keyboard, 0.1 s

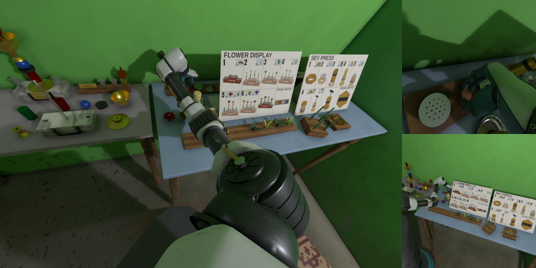R -17 496 692, 0 100 0, 54 0 84, 19, tips 15 28 124, 24 62 126, 6 63 125, -10 43 56, -22 42 51. Base. Head -56 47. Camera 521, 11 79 60, 99 -13 0

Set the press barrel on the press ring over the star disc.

> a11 s3 x15
